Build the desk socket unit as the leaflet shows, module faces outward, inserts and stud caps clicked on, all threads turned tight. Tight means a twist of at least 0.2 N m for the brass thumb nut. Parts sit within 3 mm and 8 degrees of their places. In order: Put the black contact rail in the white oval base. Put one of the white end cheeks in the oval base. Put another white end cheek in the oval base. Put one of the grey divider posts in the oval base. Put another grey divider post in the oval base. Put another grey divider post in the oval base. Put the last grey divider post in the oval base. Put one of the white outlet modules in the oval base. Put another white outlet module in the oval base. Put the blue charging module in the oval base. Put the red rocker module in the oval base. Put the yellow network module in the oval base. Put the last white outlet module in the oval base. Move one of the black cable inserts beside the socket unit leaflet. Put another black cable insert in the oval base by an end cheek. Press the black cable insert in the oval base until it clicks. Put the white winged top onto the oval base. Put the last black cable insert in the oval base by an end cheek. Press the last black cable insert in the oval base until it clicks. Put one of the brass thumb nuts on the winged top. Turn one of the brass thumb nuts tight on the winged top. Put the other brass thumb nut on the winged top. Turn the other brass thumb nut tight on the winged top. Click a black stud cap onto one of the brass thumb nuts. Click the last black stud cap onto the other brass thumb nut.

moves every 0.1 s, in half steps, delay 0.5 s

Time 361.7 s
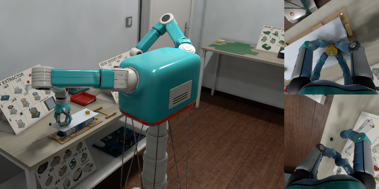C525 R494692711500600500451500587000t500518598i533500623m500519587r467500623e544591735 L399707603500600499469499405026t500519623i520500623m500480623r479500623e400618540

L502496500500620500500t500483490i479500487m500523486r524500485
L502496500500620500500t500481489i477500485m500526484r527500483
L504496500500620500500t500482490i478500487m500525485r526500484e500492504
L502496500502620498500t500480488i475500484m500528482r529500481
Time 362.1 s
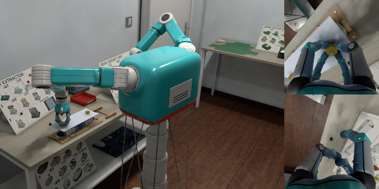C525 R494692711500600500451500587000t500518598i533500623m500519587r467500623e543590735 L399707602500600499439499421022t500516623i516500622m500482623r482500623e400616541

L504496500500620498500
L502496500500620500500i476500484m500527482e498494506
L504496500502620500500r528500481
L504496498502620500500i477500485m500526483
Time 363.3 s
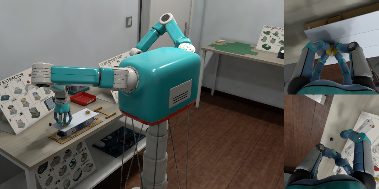C525 R494692711500600500451500587000t500518598i533500623m500519587r467500623e543591735 L399707603500600500518500598019t500515622i514500621m500483622r482500622e400615542

L500496494500620500500t500481488i478500486m499526483
L500496496500618500500
L500496496500618500500m499526483e500494504
L498496496500620500500m499526483
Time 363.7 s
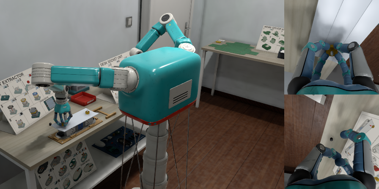C525 R494692711500600500451500587000t500518598i533500623m500519587r467500623e543591735 L399708603500600500588500547019t500515622i514500621m500483622r482500622e399615542

L498496498500620500500m499527483r529501481
L498496498500620500500m498527483
L498496498502612500500m498527483e500494504
L498496500500570500500t500483490i480501488m498524485r527501483
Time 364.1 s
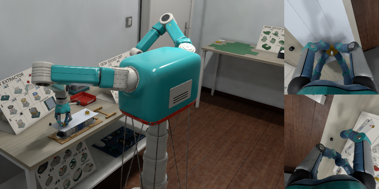C525 R494692711500600500451500587000t500518598i533500623m500520587r467500623e543591735 L400708603500600500592499461019t500515622i514500621m500483622r482500622e399614543

L498496500500524500500t500481489i478501486m498527483r529501481
L500496500500504500500t500486492i485501492m498520489r522501487
Lt500485491i483501490m498522487r524501485
Lt500487493i486501492m498518490r520501489
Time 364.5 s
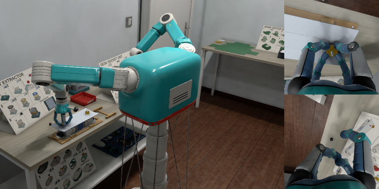C525 R494692711500600500451500587000t500518598i533500623m500519587r467500623e544591735 L400708602500600499528499404019t500515622i514500621m500483622r482500622e399613543

L500496500500498500500t500495498i495500498m499507497r507500497
L500496500500496500500t500501500i501500500m500499500r499500500
L500496500500488500500t500502500i502500500m500498500r498500500
L500496500500474500500t500503500i503500500m500497500r497500500
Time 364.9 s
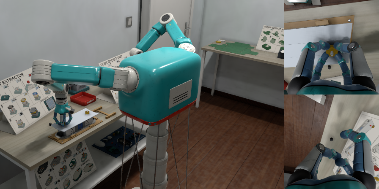C525 R494692711500600500451500587000t500518598i533500623m500519587r467500623e543591735 L399708602500600499507499400020t500515622i514500621m500483622r482500622e399612544

L502498498500438500500
L502498498500402502500r499500500
L502498498500384502500t500501500i502500500
L502498498500380500500t500502500e500500500
L502498498500380500500t500502500i503500500m500499500r499500500
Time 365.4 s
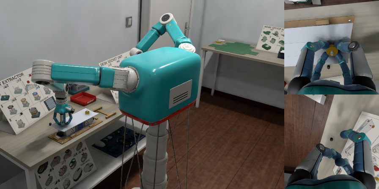C525 R494692711500600500451500587000t500518598i533500623m500519587r467500623e543591735 L399707603500600499511499401024t500518623i517500622m500481622r480500623e399612544

L500496500500380500500i502500500
L502498498498382500500t500501500i502500501m500499501
L500498500500382502500t500501500i502500501m500499501e500502500
L502498500500380502500
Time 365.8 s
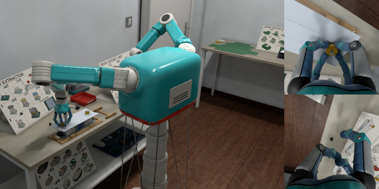C525 R494692711500600500451500587000t500518598i533500623m500519587r467500623e543591735 L399707603500600499568500427028t500520623i519500622m500479622r478500623e400614543

L502496498500380500500
L502496498500382500500e500500502
L500498498498382500500
L500498500498380502500
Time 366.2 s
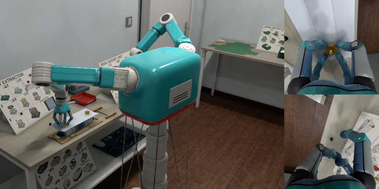C525 R494692711500600500451500587000t500518598i533500623m500519587r467500623e543591735 L399707602501600499600499507030t500522623i521500622m500478622r478500623e400614542

L502498498500380502500
L502496498500382502500e500502500
L502498498500380500500
L500498500500380500500
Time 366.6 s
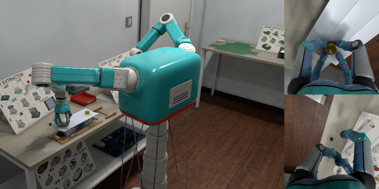C525 R494692711500600500451500587000t500518598i533500623m500519587r467500623e543591735 L399707602500600500557500582032t500522623i522500623m500477623r478500623e400614542

L500498500500380500500
L500496500498380502500e500500500
L502498498498382502500
L502496500500382500500
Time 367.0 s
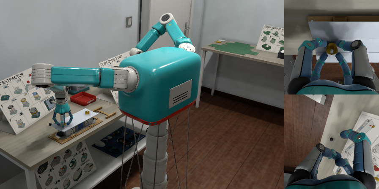C525 R494692711500600500451500587000t500518598i533500623m500520587r467500623e543591735 L399707602500600499472501596032t500522623i522500623m500477623r478500623e400615542

L502496498500380500500e500498500
L500498498498380502500
L500498500498380502500
L502498500500380500500
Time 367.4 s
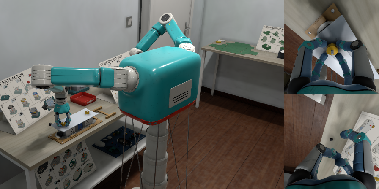C525 R494692711500600500451500587000t500518598i533500623m500519587r467500623e543591735 L399707602500600499408501538032t500522623i522500623m500477623r478500623e400616541

L502498498500388500500
L502498498500430500500
hold
L500496500500496500500
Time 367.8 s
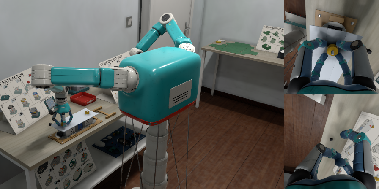C525 R494692711500600500451500587000t500518598i533500623m500519587r467500623e543591735 L399707602500600499412500453032t500522623i522500623m500477623r478500623e400616541

hold
hold
L502498500500502500500t500497500i497500500m500504500r503500500
L502498500500504500500t500496500i496500500m500505500
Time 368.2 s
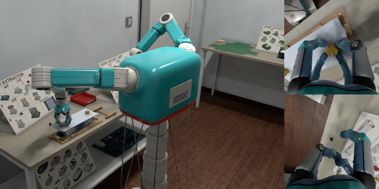C525 R494692711500600500451500587000t500518598i533500623m500519587r467500623e543591735 L399707602501600499467499405032t500522623i522500623m500477623r478500623e400618540

L500498498500512500500m500505500r504500501e500496502
L500498498500526500500t500496500i496500500m500504500r504500500
L502498498500562500500i496500500m500501499r504500500
L502496498502598500500t500495498i491500496m500511495r510500496e500492500
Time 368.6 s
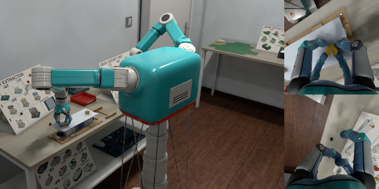C525 R494692711500600500451500587000t500518598i533500623m500519587r467500623e543591735 L399707602501600499469499405032t500522623i522500623m500477623r478500623e400618540

L502498498502616500500t500488493i482500490m500521488r519500489
L502498500500620500500t500484491i478500486m500526485r525500484
L502496500500620500500t500488493i483500490m500520489r520500488
L502496500502618498500m500520489e500496502
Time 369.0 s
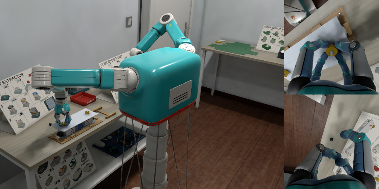C525 R494692711500600500452500587000t500518598i533500623m500519587r467500623e544591735 L399707602501600499460499409024t500518623i519500623m500481624r480500623e400617540

L502496500502618498500t500488493i482500490m500521489r520500489
L502496500500620500500t500487493i482500489m500521488r521500488
L502496500500620500500i481500488m500522487r522500487e498492506
L502496500502620500500
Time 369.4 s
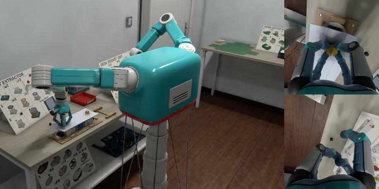C525 R494692711500600500451500587000t500518598i533500623m500519587r467500623e543591735 L399708602500600499406500465020t500516622i515500622m500483622r482500622e400617541

L504496498502620500500t500485492i479500488m500524486r524500486
L504494498502620500500t500483490i476500485m500527483r527500483
L504496498500620500500t500485491i479500487m500524485r524500485
L502496498500618500500t500483490i476500485m500526483r526500483e500492502
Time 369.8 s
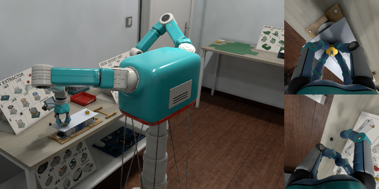C525 R494692711500600500451500587000t500518598i533500623m500520587r467500623e544591735 L399708602501600499414501551020t500516622i515500622m500483622r482500622e400616541

L502494496500620498500t500481488i474500482m500529480r529500480
L502494496500620498500t500480487i472500480m500531479r531500478
L502496496500618500500
L502496496500618500500e500492502
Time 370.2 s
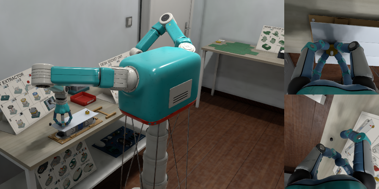C525 R494692711500600500451500587000t500518598i533500623m500519587r467500623e543591735 L399708602500600500486500599019t500516622i515500621m500484622r483500622e400615542

L502494496500620500500m500531478
L500494496500620500500
L500496496500620498500
L500494496500618500500e500492502
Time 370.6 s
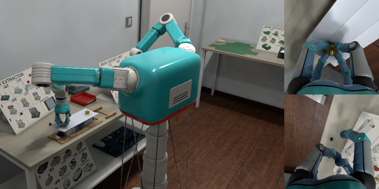C525 R494692711500600500452500587000t500518598i533500623m500519587r467500623e544591735 L399708603501600500568500573019t500516622i515500621m500484622r483500622e400615542

L500494496500618500500
L498496496500620500500
L498494496500620500500
L498494498500610500500e500492502
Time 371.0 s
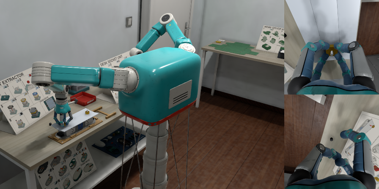C525 R494692711500600500452500587000t500518598i533500623m500519587r467500623e544591735 L399708603500600500600500493019t500516621i515500621m500484622r483500622e400614543

L498494498500570500500
hold
L498494498500504500500
hold
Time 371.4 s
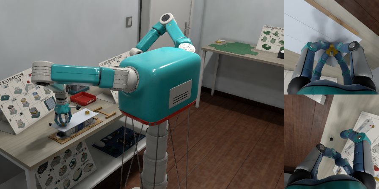C525 R494692711500600500451500587000t500518598i533500623m500519587r467500623e544591735 L399708602500600499558499418019t500516621i515500621m500484622r483500622e399613543

hold
Lt500484491i477501486m500525485r525501485
L498494498500494502500t500494497i492500496m500509496r509500496
L498494498500486502500t500501500i501500500m500499500r499500500
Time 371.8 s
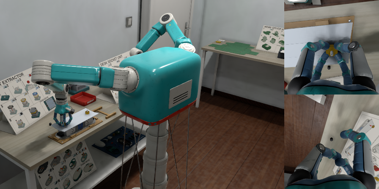C525 R494692711500600500451500587000t500518598i533500623m500519587r467500623e544591735 L399708602500600499508499400019t500516621i515500621m500484622r483500622e399613543

L498496498500472500500t500502500i502500500m500498500r498500500
L498496498500436500500t500503500i503500500m500498500r497500500
L500496500498400500500
L502496500498384500500e500500500
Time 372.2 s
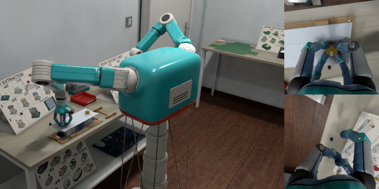C525 R494692711500600500451500587000t500518598i533500623m500519587r467500623e544591735 L399708602501600499508499400019t500516621i515500621m500483622r483500622e399613543

L502498498500380502500
L502498498500380502500m500498500r499500500
L502496498500380500500e500498498
L500498498500380500500
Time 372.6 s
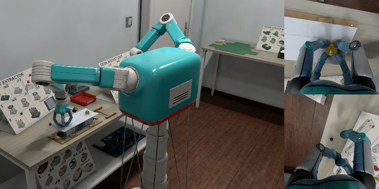C525 R494692711500600500451500587000t500518598i533500623m500519587r467500623e544591735 L399708602500600500541499409026t500519622i519500622m500480623r480500623e400613543

L500498500498380500500
L502498500498382500500
L502496500500382502500
L502498498500380502500i501500500e500500500
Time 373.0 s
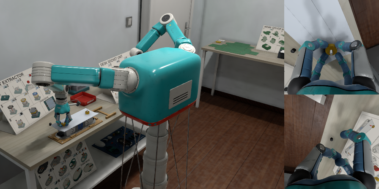C525 R494692711500600500451500587000t500518598i533500623m500519587r467500623e544591735 L399708602500600499597500475027t500520622i520500622m500479623r479500623e400614542

L502498498500380502500t500501500m500499500r499500500
L502496500500380502500i501500500
L502498498500380500500
L500498498500382500500t500501501e500502502
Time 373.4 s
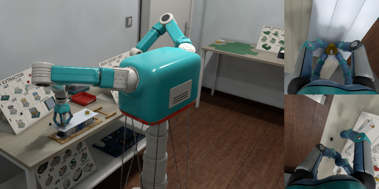C525 R494692711500600500451500587000t500518598i533500623m500519587r467500623e543591735 L399707602501600499581500559028t500520622i520500622m500478623r478500623e400614542

L502498498498380500500t500502501i502500501r499500500
L502496500498380500500
L502496500500380502500m500499500
L500498500500380502500t500501500e500500500
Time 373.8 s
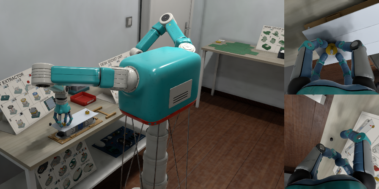C525 R494692711500600500451500587000t500518598i533500623m500519587r467500623e543591735 L399707602500600500504500600030t500521622i521500622m500478623r478500623e400615542

L502498498500382500500i501500500
L502496500500382500500
L502498498498380500500
L502498498498380500500e500504500
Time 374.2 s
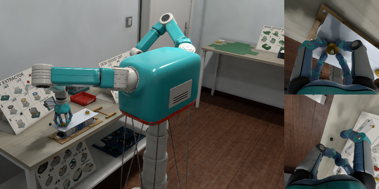C525 R494692711500600500451500587000t500518598i533500623m500519587r467500623e543591735 L399708602501600499425501566032t500522623i522500623m500477623r477500623e400616541

L502498500498380502500
L500496500500380502500
L502498498500388500500e500502500
L502498498500430500500
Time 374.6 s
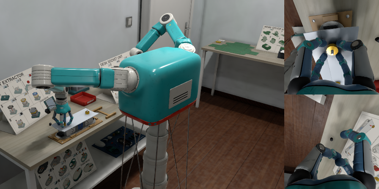C525 R494692711500600500451500587000t500518598i533500623m500520587r467500623e544591735 L399707602500600500401500483033t500523623i523500623m500477623r477500623e400616541

hold
L500498500500496500500
hold
Lt500497500i496500500m500504500r503500500
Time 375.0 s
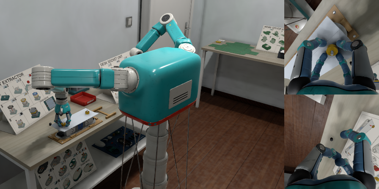C525 R494692711500600500451500587000t500518598i533500623m500519587r467500623e544591735 L399708602500600499451500413033t500523623i523500623m500477623r477500623e400617540

L502496500500502500500t500496500r504500500
L502496500500504500500t500496500i495500500m500505500
L502496500500512500500t500496500i495500500m500505500r504500500
L502498498500526500500t500496500i496500500r504500500
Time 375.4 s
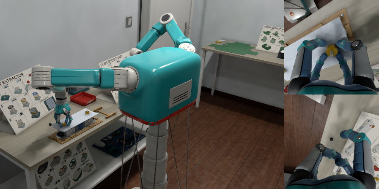C525 R494692711500600500451500587000t500518598i533500623m500519587r467500623e543591735 L399708602500600499470499405033t500523623i523500623m500477623r477500623e400617540

L502498498500562500500t500498499i496500498m500505498r504500498
L502498498502598500500t500491495i486500492m500516491r515500492
L502498500502616500500t500484490i477500485m500525484r525500485e500496502
L502496500500620500500t500484490m500525484r526500484
